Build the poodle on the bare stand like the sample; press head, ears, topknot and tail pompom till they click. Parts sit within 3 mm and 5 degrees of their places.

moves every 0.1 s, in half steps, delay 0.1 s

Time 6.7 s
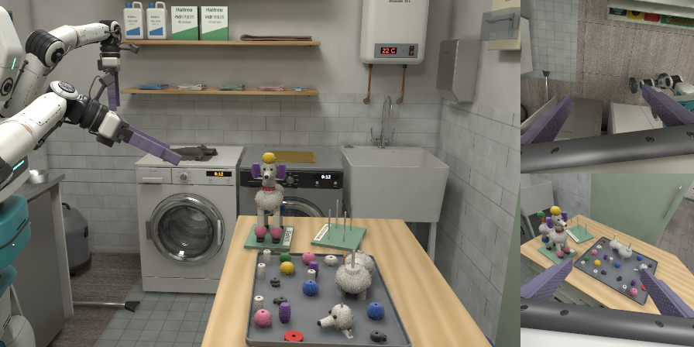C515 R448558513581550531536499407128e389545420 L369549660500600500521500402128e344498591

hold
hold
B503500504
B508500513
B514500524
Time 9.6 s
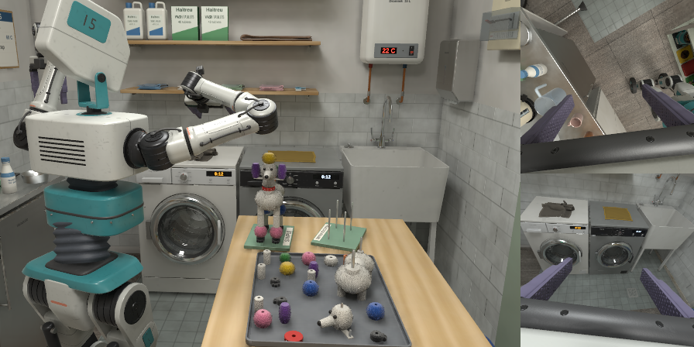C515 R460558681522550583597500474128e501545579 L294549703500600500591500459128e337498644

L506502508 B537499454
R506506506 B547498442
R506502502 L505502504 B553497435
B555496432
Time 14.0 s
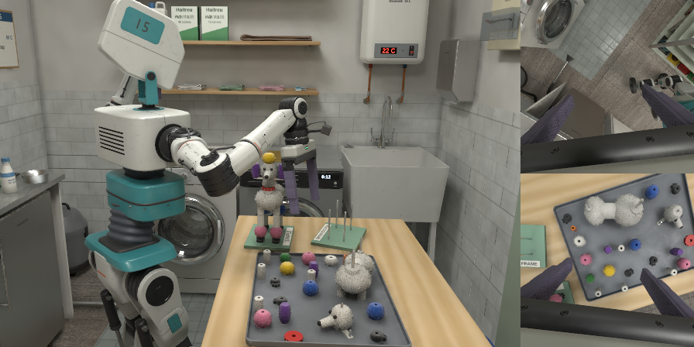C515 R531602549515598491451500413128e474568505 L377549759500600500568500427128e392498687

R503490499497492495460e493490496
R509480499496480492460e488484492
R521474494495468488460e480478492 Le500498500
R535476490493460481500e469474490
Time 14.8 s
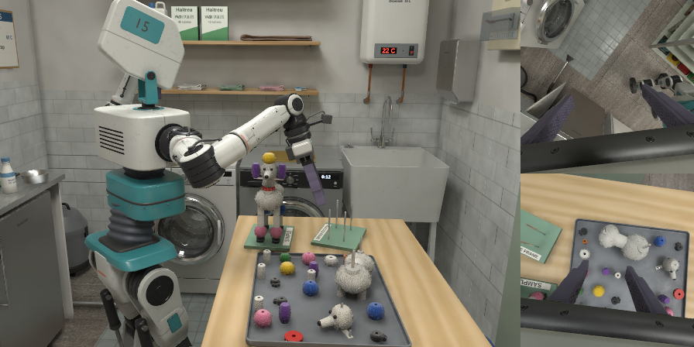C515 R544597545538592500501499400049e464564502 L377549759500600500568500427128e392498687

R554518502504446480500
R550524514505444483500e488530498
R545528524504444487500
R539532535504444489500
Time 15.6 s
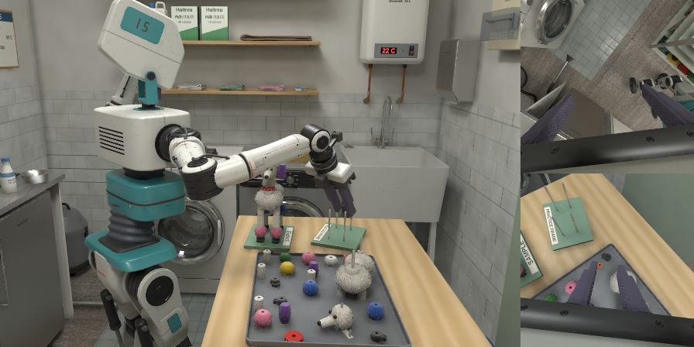C515 R561610557535584540575500434037e469571503 L377549759500600500568500427128e392498687

R525536539495444503500
R527536534491444503500
R531536529486444504500
R534536525484446503500
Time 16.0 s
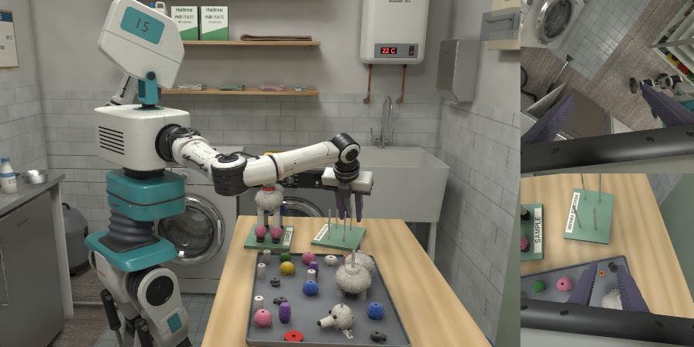C515 R567618565514588546596500470037e487569511 L377549759500600500568500427128e392498687

R532540518480446502500
R528546511479448502500
R520552504475450499500
R515554500476450497500
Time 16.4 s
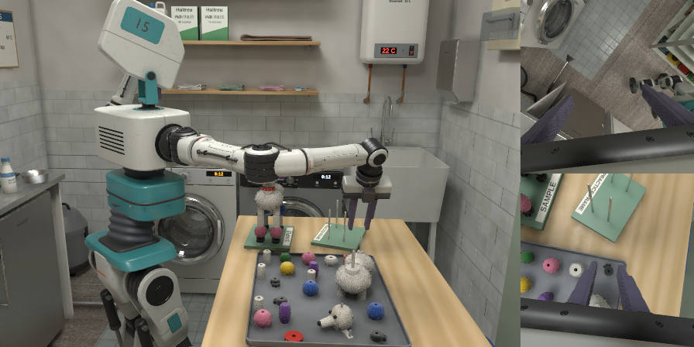C515 R573628568496594534599501510037e503566525 L378549759500600500568500427128e392498687

R509550497477456493500
R506544495481462494500
R501532496485472495500
R501522496491482495500
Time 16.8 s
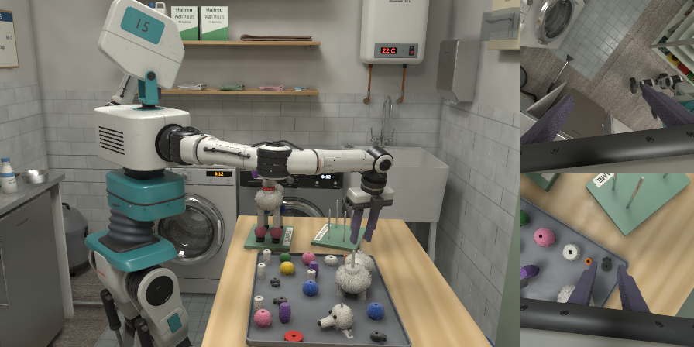C515 R574637568492598518592501538037e508567532 L377549759500600500568500427128e392498687

R501510498495492496500
R501502498498498499500
R500500500
hold
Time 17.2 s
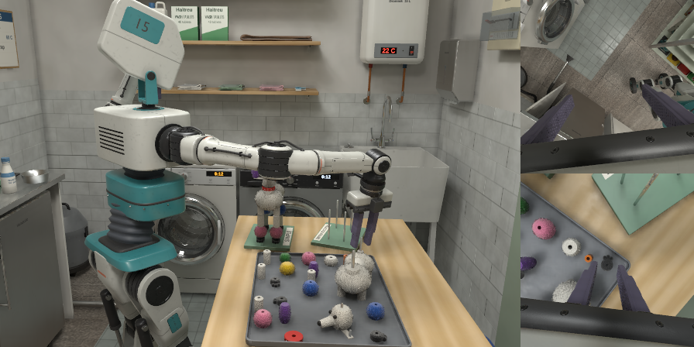C515 R574639567492599515591501542037e509567532 L377549759500600500568500427128e392498687

R500502500
R500518500
R499536502501502498500
R501548503
R500552500
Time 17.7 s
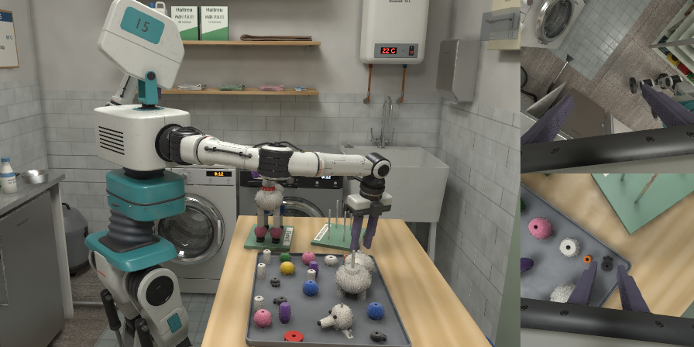C515 R574644567493599516591500541037e509568533 L377549759500600500568500427128e392498687

R500544500
R500530500
R500514500
hold
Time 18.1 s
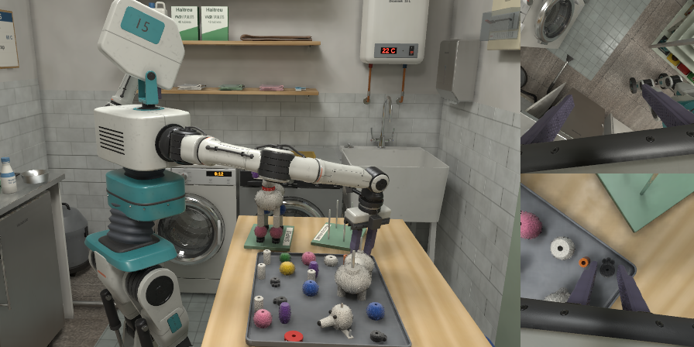C515 R574653567493599516591500541037e509569534 L378549759500600500568500427128e392498687

hold
R500500500500500500480
hold
hold
hold
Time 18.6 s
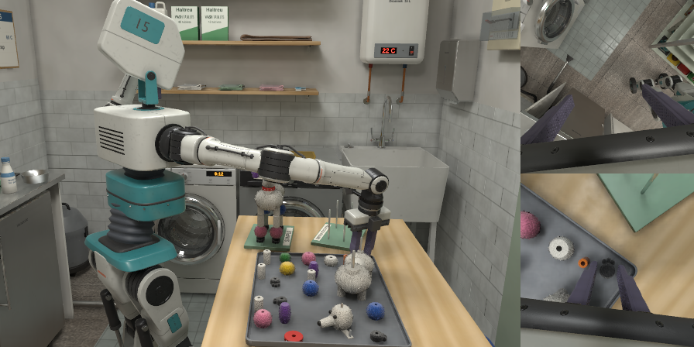C515 R574653567493599516591500541027e509569533 L377549759500600500568500427128e392498687

hold
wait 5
R500478500
R500452500
R502430501494506498500
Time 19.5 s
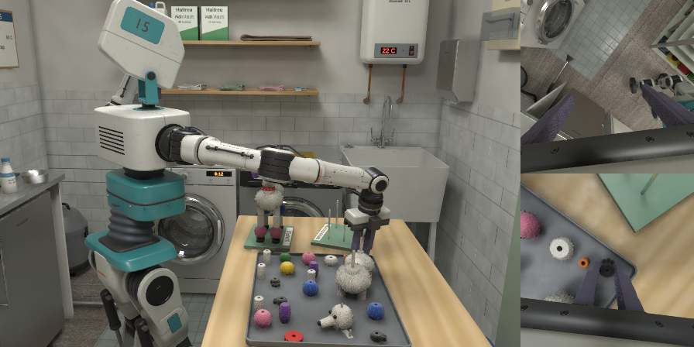C515 R574649567493599516591500541027e509568532 L378549759500600500568500427128e392498687

R503418505487512496500
R504410520475522492500
R503406537468532490500e518474529 Le500500500
R502406555469536492500
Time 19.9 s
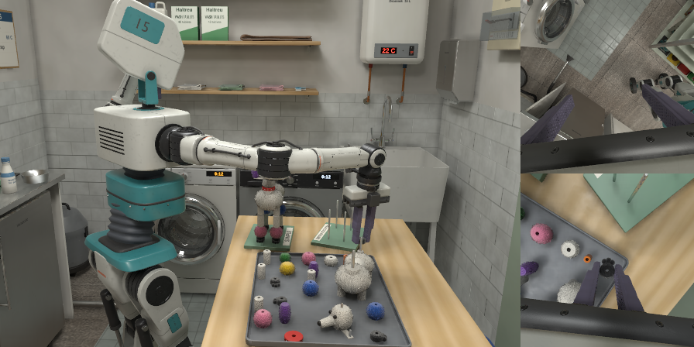C515 R575631570499600503596500529027e510564534 L377549759500600500568500427128e392498687

R497406564476538497500
R490410566487540500500
R488416565500538500500
R484438564509532499500
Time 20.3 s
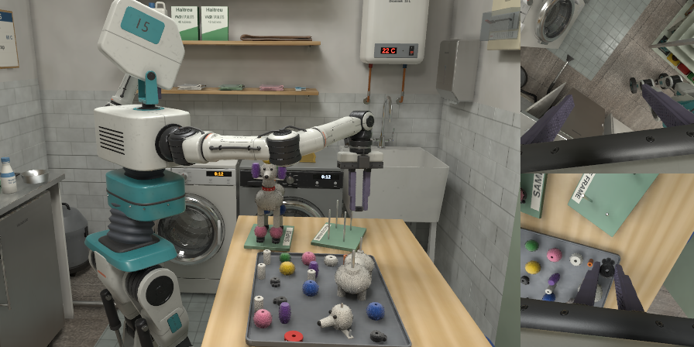C515 R574611584500599489600500500027e516558547 L378549759500600500568500427128e392498687

R482466564513528500500
R485498562517524499500
R485526560520524496500
R490546547523524495500
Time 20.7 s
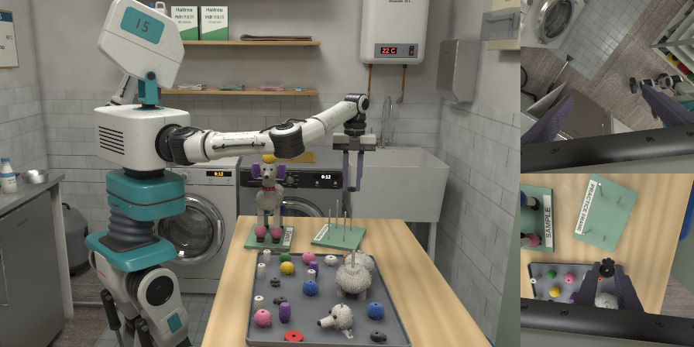C515 R570606598500600499598499480027e517558548 L377549759500600500568500427128e392498687

R492556531525524495500
R497550518521520494500
R501536509514514494500
R501518504
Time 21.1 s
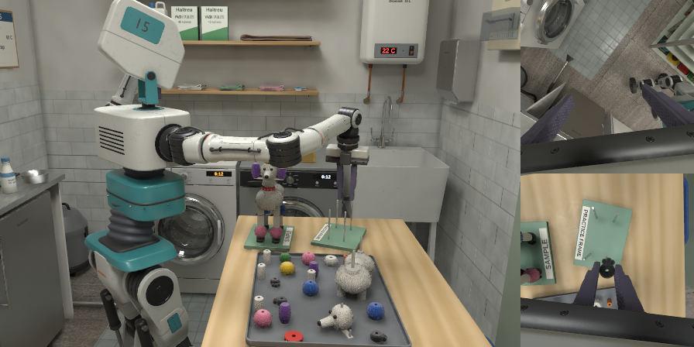C515 R569616604506599514593499464027e513563540 L378549759500600500568500427128e392498687

hold
R501500498500500500500
hold
hold
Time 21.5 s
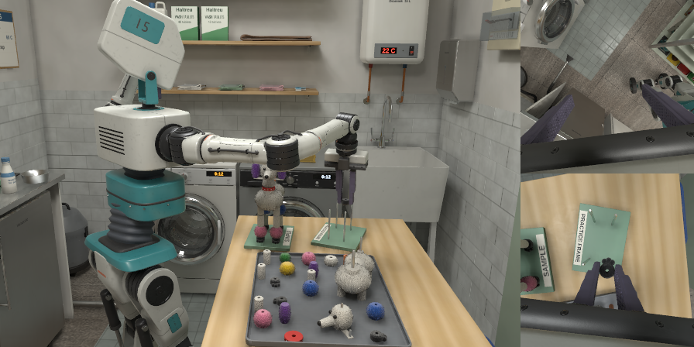C515 R569618604507599515593499462027e513563540 L377549759500600500568500427128e392498687

hold
R500516500
R501530498
R501532498
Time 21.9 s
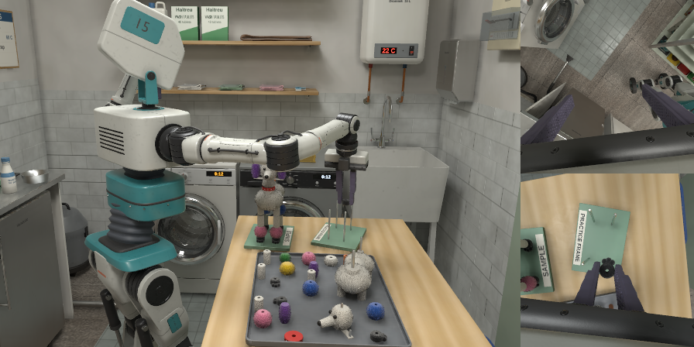C515 R569620604507599515593499462027e513564540 L377549759500600500568500427128e392498687

R501524498
R500522500
R500524500
R500534500
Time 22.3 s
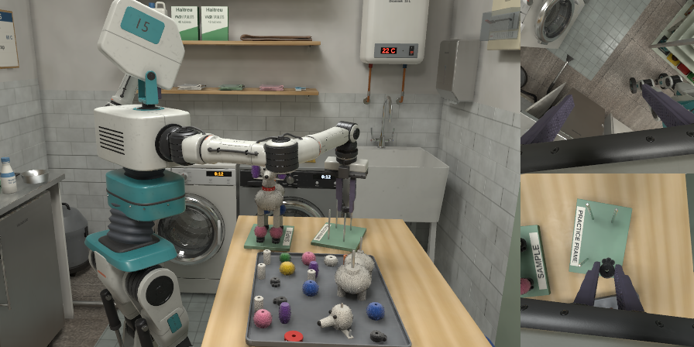C515 R569626604507599515593499462027e513565539 L377549759500600500568500427128e392498687

R500548500502500501500
R500564500e499506496
R500574500e501508498
R500572500e503510503
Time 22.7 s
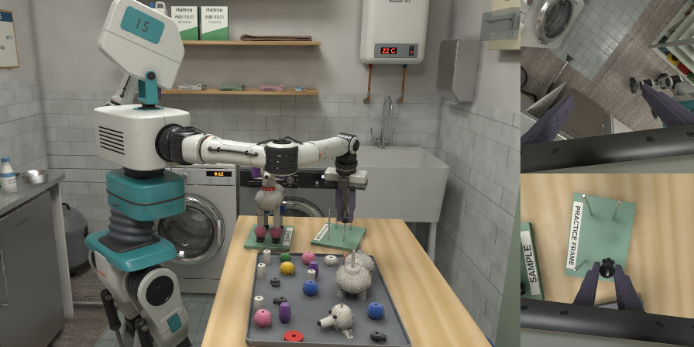C515 R569637604506598516593500463027e513566539 L377549759500600500568500427128e392497687

R500562500
R500542500
R500528500
R500514500
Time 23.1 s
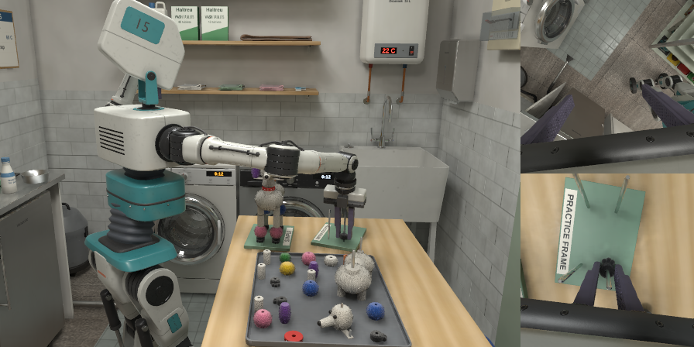C515 R569649604506598516593500462027e513569540 L378549759500600500568500427128e392498687

hold
hold
R500500500500500500510
R501500503
R501498503
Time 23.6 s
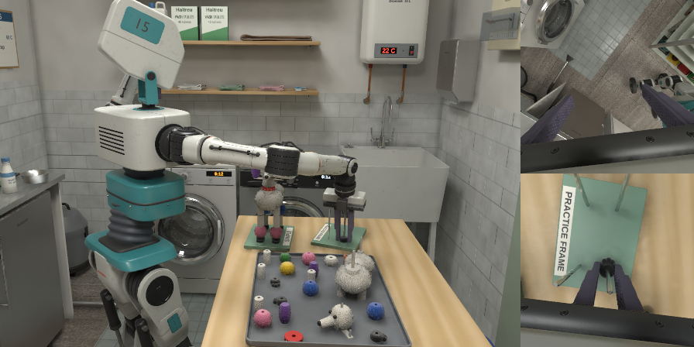C515 R569650604507598516593500462027e513569540 L377549759500600500568500427128e392498687

hold
hold
R500494500
R498476499
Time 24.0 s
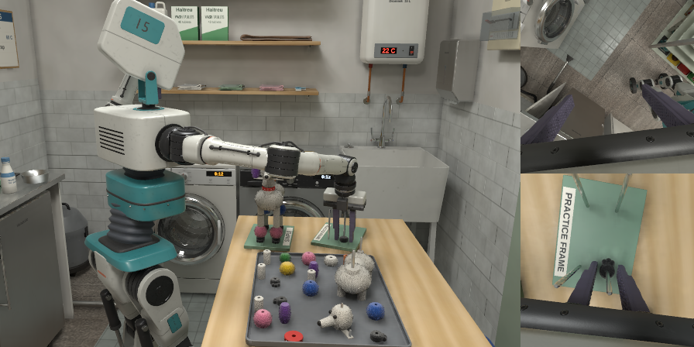C515 R569650604507598516593500463037e513569540 L377549759500600500568500427128e392498687

R501450498
R501424498
R498406499
R498404499500496500500
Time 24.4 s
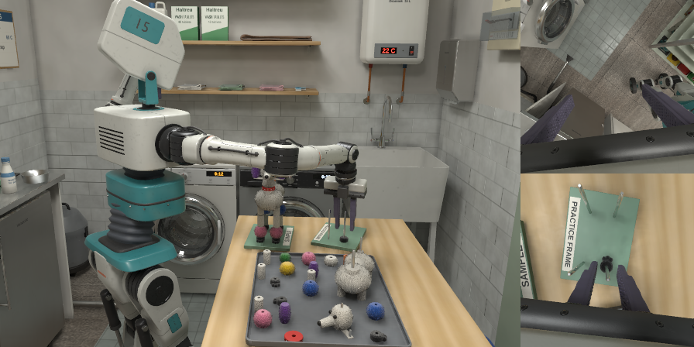C515 R569635604507598516593500463037e512566539 L377549759500600500568500427128e392498687

R497412495500492500500
R490432484502486501500
R482454469503476499500
R467476446504466499500
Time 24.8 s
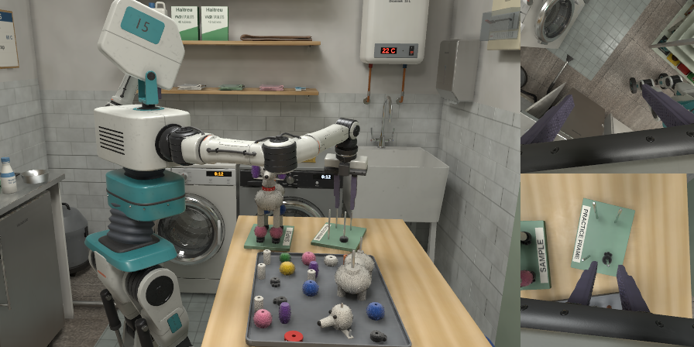C515 R567619600506598518596499473037e510564535 L378549759500600500568500427128e392498687

R452494424506460500500
R441510408508454500500
R435520400506450500500
R432522397506450502500e425516437
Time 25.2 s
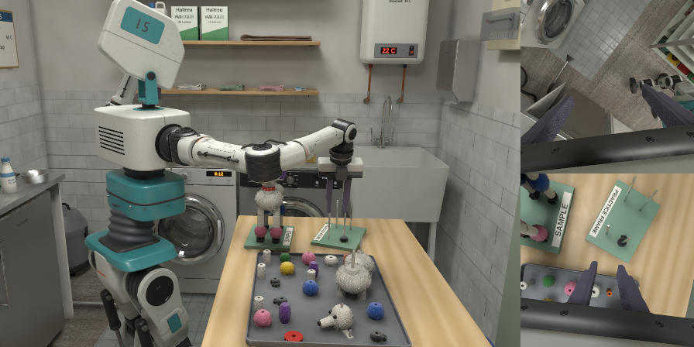C515 R555620581500597524600499507037e497566519 L377549759500600500568500427128e392498687

R429522398503450503500e427520446
R427524400501452503500e425520451
R427524400501452503500e427516458
R427524398499454502500e429514465
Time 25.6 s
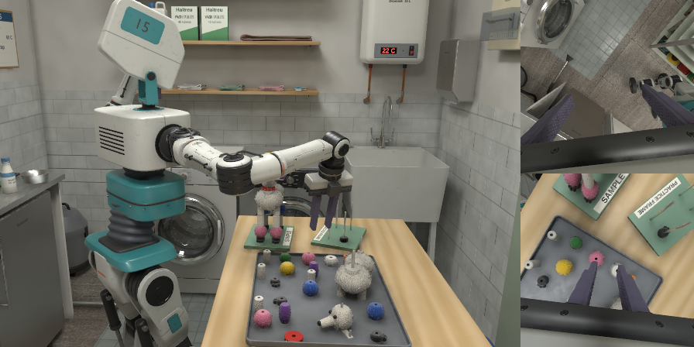C515 R539625559490596525591499542037e480570508 L377549759500600500568500427128e392498687

R430524396497456501500e426508469
R434524396496456499500
R438526390495458496500e427484477
R445526388493460496500e430484482
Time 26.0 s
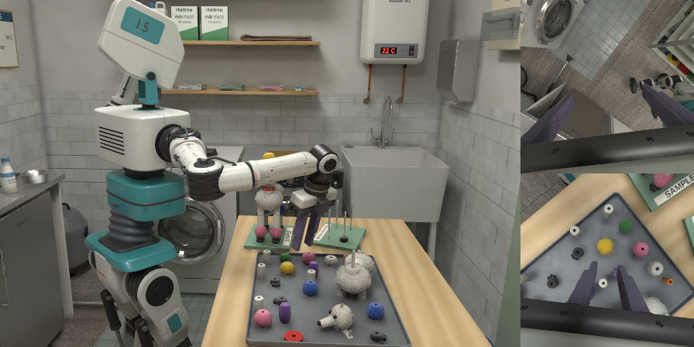C515 R525631536484597519573499569037e463570502 L378549759500600500568500427128e392498687

R449524388493462496500e435494488
R458526399495466496500e444500491 Le500502500
R466528416495470496500e458498495
R475524440495478496500e465504497
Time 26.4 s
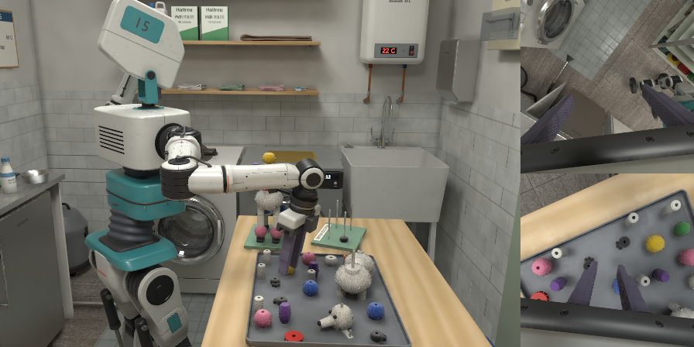C515 R515637514484598511553499585037e451570500 L378549759500600500568500427128e392498687

R485520462497486497500e477504499
R493514481e492502500
Re498496499
hold
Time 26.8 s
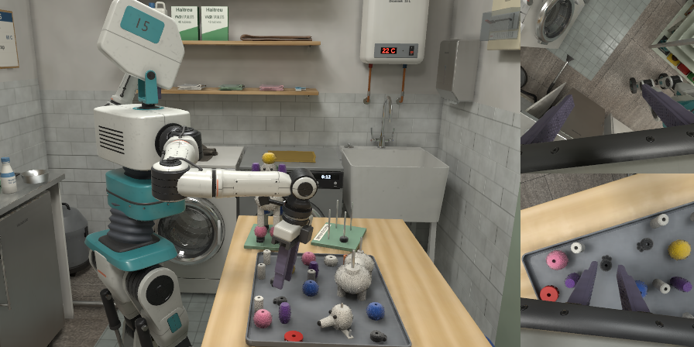C515 R513639509484598509548500588037e448570499 L378549759500600500568500427128e392498687

hold
hold
hold
R500518500500496500500
R500536500
